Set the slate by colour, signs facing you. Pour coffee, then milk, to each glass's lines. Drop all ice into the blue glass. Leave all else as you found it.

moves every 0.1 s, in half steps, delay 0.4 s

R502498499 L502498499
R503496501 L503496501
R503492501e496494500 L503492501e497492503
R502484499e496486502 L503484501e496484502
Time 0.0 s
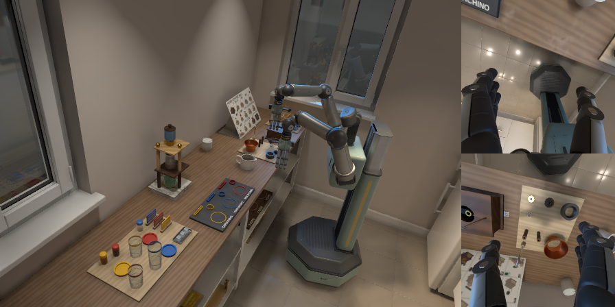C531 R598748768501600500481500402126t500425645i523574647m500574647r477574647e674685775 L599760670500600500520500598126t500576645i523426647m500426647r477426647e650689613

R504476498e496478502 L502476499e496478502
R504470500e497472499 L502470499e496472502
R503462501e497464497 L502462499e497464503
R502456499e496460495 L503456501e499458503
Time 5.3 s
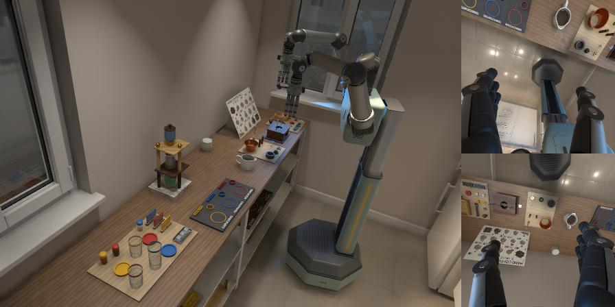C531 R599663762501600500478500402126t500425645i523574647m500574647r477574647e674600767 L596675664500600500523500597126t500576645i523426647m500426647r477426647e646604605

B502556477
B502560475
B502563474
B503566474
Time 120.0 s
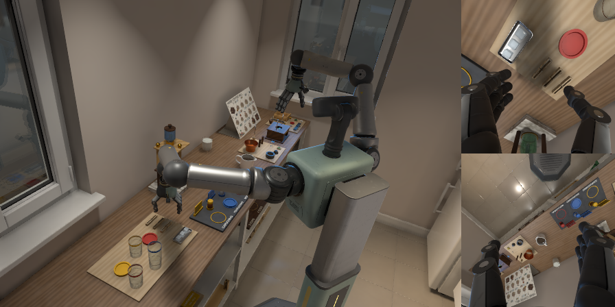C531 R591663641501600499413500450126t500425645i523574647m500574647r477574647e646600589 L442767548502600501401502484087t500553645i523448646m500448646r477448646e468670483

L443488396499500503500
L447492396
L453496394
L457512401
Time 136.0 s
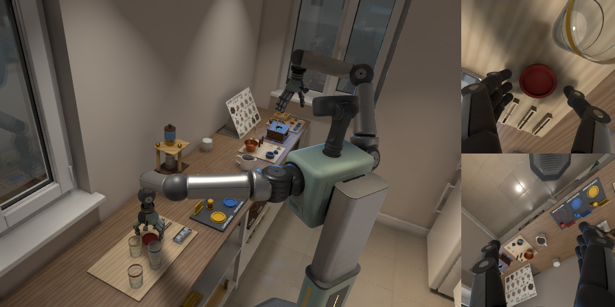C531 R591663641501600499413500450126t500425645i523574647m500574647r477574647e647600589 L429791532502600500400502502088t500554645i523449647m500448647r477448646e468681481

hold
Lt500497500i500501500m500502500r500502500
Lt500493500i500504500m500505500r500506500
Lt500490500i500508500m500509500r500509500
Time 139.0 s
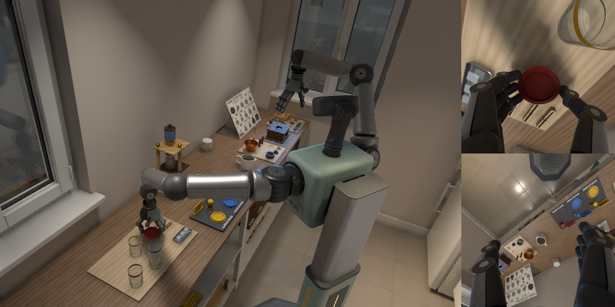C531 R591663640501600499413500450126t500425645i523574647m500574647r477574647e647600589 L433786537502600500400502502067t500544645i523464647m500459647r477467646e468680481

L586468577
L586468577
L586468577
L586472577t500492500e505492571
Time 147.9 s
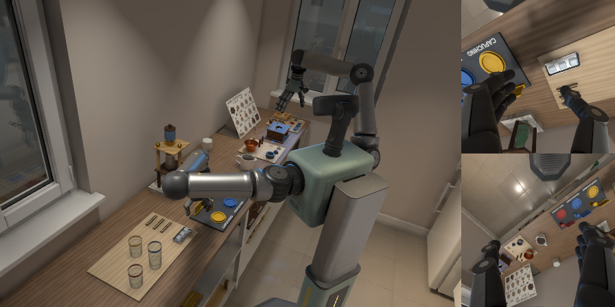C531 R591663640501600499413500450126t500425645i523574647m500574647r477574647e647600590 L478763544493599512421501439076t500547645i523454647m500454647r477454647e470674467

L434484397502478506500e554518415
L434486397502478504500e552494427
Re497500503 L434488395500478504500e550468438
L432490398502478506500e549452450
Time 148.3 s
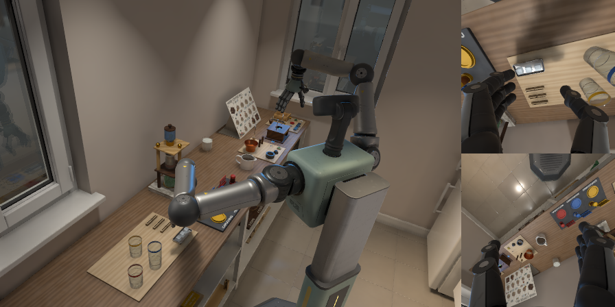C531 R591663641501600499413500450126t500425645i523574647m500574647r477574647e647600590 L465760525489599513431501428076t500547645i523454647m500454647r477454647e478677447

L432492398502478506500e545458456
L433496400500478506500
L437506403500480506500
L445520412502482506500
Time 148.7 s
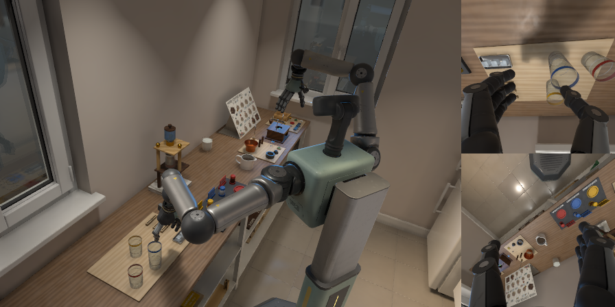C531 R591663641501600499413500450126t500425645i523574647m500574647r477574647e647600590 L448758500483598512445501416076t500547645i523454647m500454647r477454647e493674427

L455534426502484504500
L467544446500488504500
L483544468500492504500e498510501
L495530487e496514502
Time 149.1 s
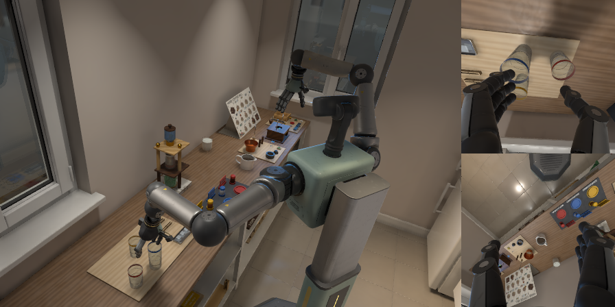C531 R591663640501600499413500450126t500425645i523574647m500574647r477574647e647600590 L435758481479597511457500410076t500547645i523454647m500454647r477454647e498670422

L500516496
L502506499
hold
hold
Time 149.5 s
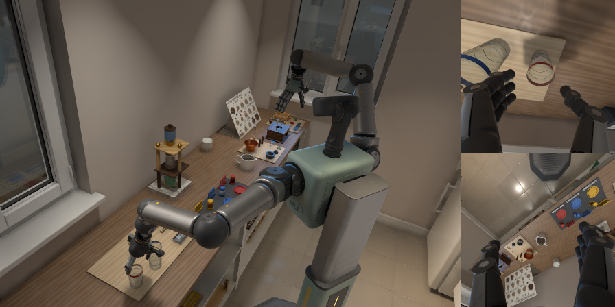C531 R591663641501600499413500450126t500425645i523574647m500574647r477574647e646600590 L428768471476597509464500407076t500547645i523454647m500454647r477454647e500671421

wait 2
L504496500
L507496501
L505496502
hold
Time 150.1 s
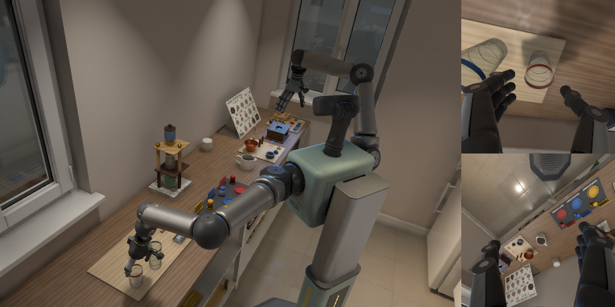C531 R591663641501600499413500450126t500425645i523574647m500574647r477574647e647600590 L428769471476597509464500407076t500547645i523454647m500454647r477454647e500672421

L503498501
hold
hold
L501504497
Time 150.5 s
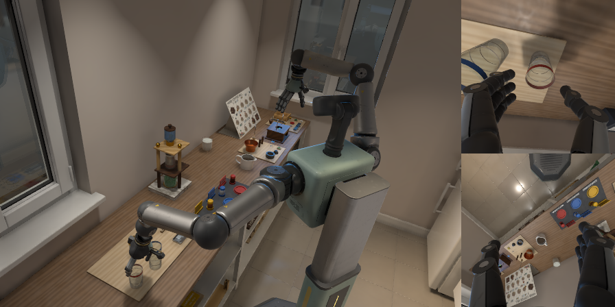C531 R591663641501600499413500450126t500425645i523574647m500574647r477574647e647600590 L428769471476597509464500407076t500547645i523454647m500454647r477454647e500672421

L501510497
L500520496
L498528496
L499532498
L502530499
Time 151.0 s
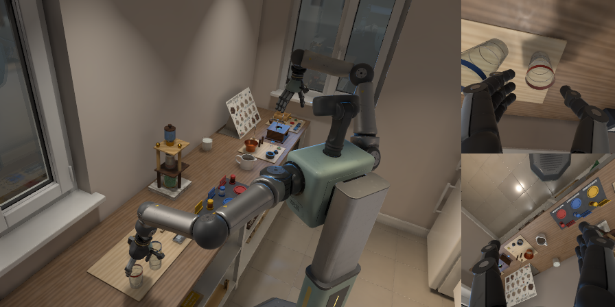C531 R591663641501600499413500450126t500425645i523574647m500574647r477574647e647600590 L428771471476597509464500407076t500547645i523454647m500454647r477454647e499672422

L504522498
L504512498
L504504498
L502500499
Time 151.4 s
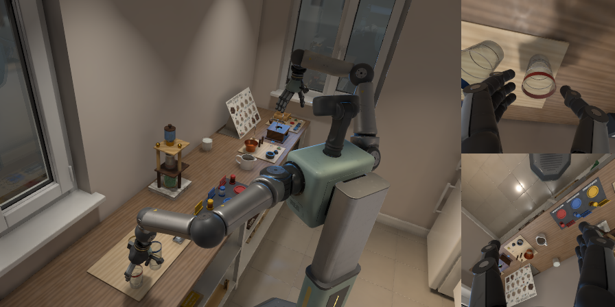C531 R591663641501600499413500450126t500425645i523574647m500574647r477574647e647600590 L427777471476597509464500407076t500547645i523454647m500454647r477454647e498673423

hold
Lt500498500i500502500m500502500r500502500
Lt500495500i500505500m500505500r500505500
Lt500492500i500509500m500509500r500509500
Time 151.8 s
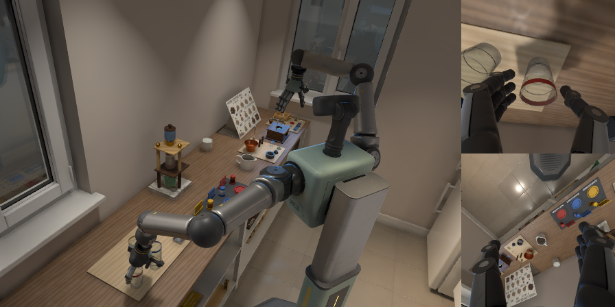C531 R591663641501600499413500450126t500425645i523574647m500574647r477574647e647600590 L428780471476597509464500407076t500547645i523454647m500454647r477454647e497673424

Lt500489500i500511500m500511500r500511500
Lt500489500i500511500m500512500r500512500
Lt500488500i500512500m500512500r500512500
Lt500495500i500502500m500502500r500502500
Lt500496499i500500499m500502500r500499500
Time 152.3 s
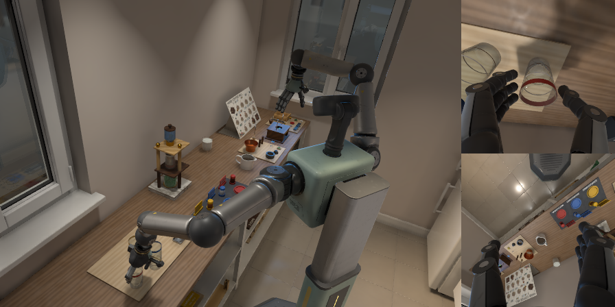C531 R591663641501600499413500450126t500425645i523574647m500574647r477574647e647600590 L428780471476597509464500407065t500542645i523460647m500460647r477460647e497673424

Lt500490497i500501499m500506498r500501499
Lt500487497i500504499m500509498r500504499
L503496501
L503490501t500486497i500507499m500515498r500507499
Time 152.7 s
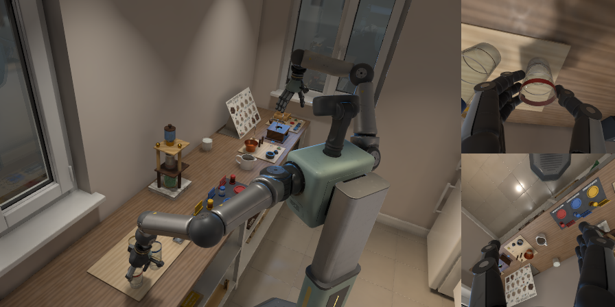C531 R591663641501600499413500450126t500425645i523574647m500574647r477574647e647600590 L428780471476597509464500407053t500535645i523469647m500465647r477469647e497673424

L502482499
L502472499t500486497m500516497
L504466498
L504468498
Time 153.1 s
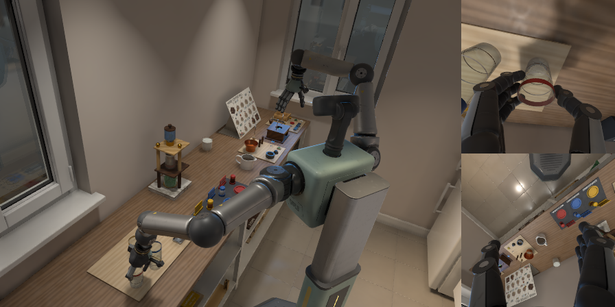C531 R591663641501600499413500450126t500425645i523574647m500574647r477574647e647600590 L428779471476597509464500407051t500532644i523471646m500464647r477471646e497673424

L504476498
hold
hold
hold
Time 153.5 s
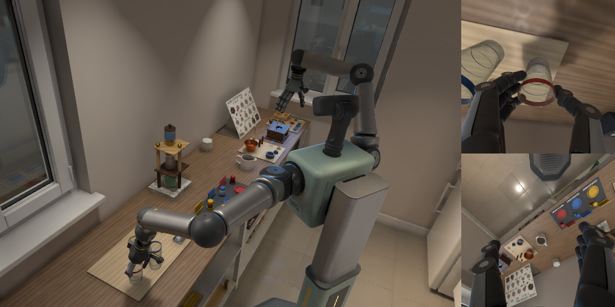C531 R591663641501600499413500450126t500425645i523574647m500574647r477574647e647600590 L428773471476597509464500407050t500533645i523472646m500465647r477472646e498672422

L502488499
L502478499e502504499
L504464498e507502495
L504452500e507498495
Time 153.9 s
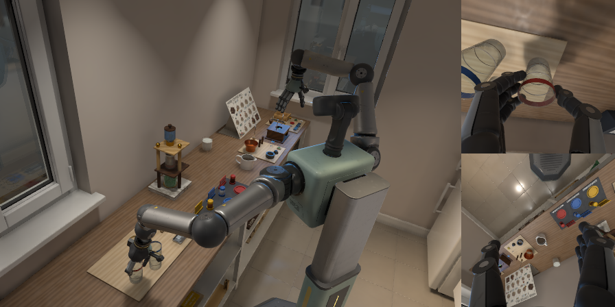C531 R591663641501600499413500450126t500425645i523574647m500574647r477574647e647600590 L428772471476597509464500407050t500533645i523472646m500465647r477472646e499671422

L507436508502502499500e507494495
L516428517502504499500
L528422532500508500500
L539422547499512498500e501470502
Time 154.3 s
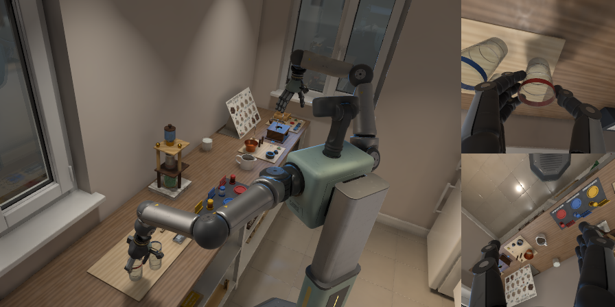C531 R591663640501600499413500450126t500425645i523574647m500574647r477574647e646601589 L428767471476597509464500407050t500533645i523472646m500465647r477472646e500672421

L549432562500516500500e496452510
L557450572500518500500e492448516
L562470583500520500500e481466523
L565486590502522499500e476478525
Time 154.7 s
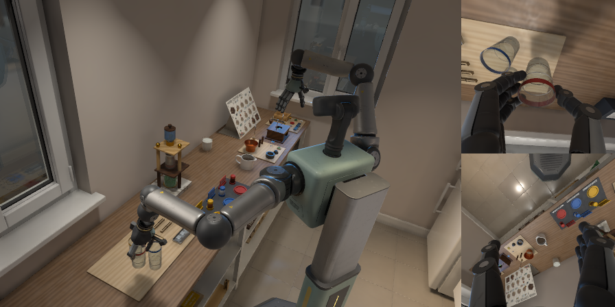C531 R591663640501600499413500450126t500425645i523574647m500574647r477574647e647600590 L433750477477597511459500409050t500533645i523472646m500465647r477472646e502667420

L566498594502524499500
L568504593499524498500
L570510599499524498500
L571514601502524499500
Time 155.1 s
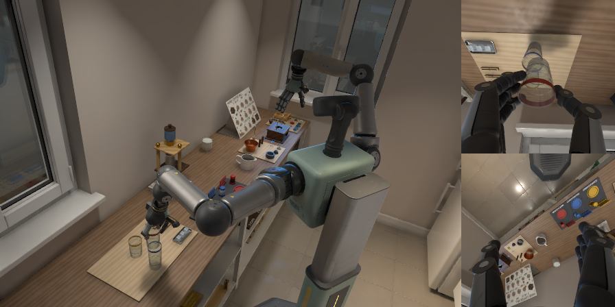C531 R591663641501600499413500450126t500425645i523574647m500574647r477574647e647600590 L446743495478597514445500416050t500533645i523472646m500465647r477472646e499659424

L571516605502526499500
L570516603500526500500
L570518603500526500500
L572518602502524499500
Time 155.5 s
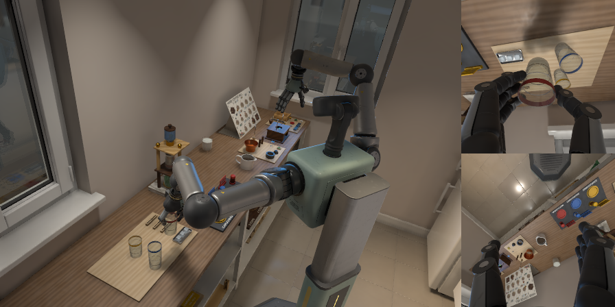C531 R591663641501600499413500450126t500425645i523574647m500574647r477574647e647600590 L460745517482597518431501427050t500533645i523472646m500465647r477472646e488664434

L569516595502522499500e452554606
L565514590500522500500e461534606
L563514591500522500500e469514614
L569516595502524499500e478500621
